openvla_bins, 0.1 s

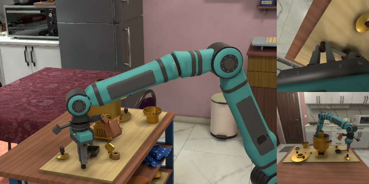R -204 249 1442, 3 95 30, -49 -25 83, 17. Camera 722, -3 -95 -31

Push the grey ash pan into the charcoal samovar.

128 115 124 128 117 124 2
